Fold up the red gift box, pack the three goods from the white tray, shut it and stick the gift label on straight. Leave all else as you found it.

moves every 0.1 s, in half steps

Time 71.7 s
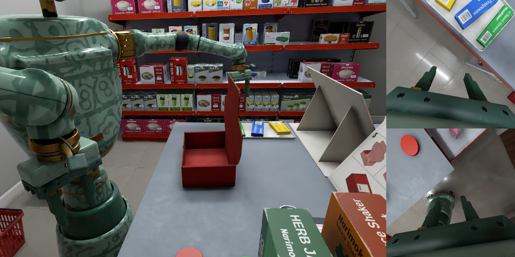C524 R437584331499600500445500416046e373502316 L555595533507598481407500464066e477524547

B502524426
B501523430
B501521437
B501518445
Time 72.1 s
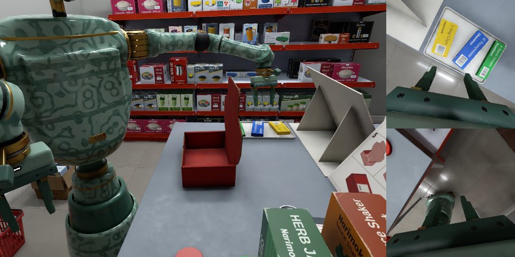C524 R419584328500600500430500429046e353502327 L574595504503598480401500483066e502524531

B500515454
B500512463
R498500501 B500508474
B500505485
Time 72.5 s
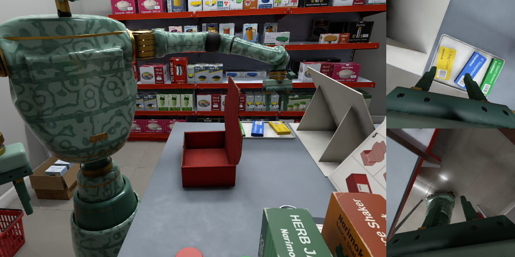C524 R409584329500600500423500436046e342502335 L581595488501598479400500493066e514524521

hold
hold
hold
hold
L510526501
